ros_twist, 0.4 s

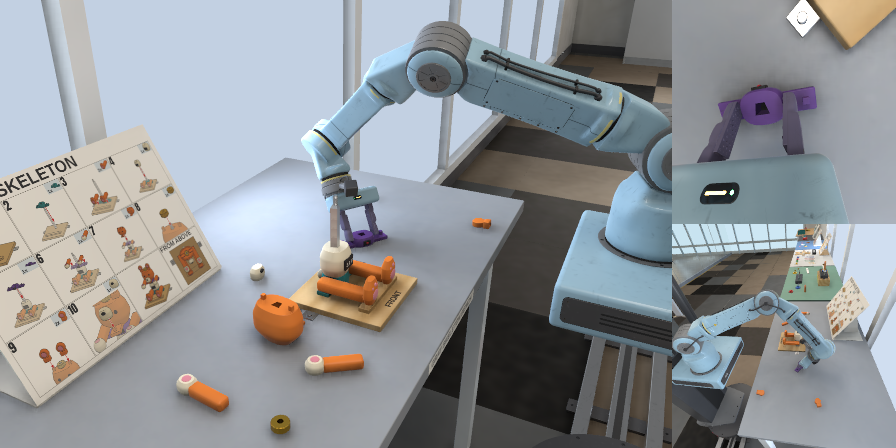R 592 103 24, -45 29 -85, 54 84 0, 48. Camera 103 1110 599, 41 -80 -44, -89 -46 0

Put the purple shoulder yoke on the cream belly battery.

twist: {linear: {x: 0.004, y: -0.008, z: 0.123}, angular: {x: 0.00, y: 0.00, z: 0.00}}
gripper: {position: 0.039}
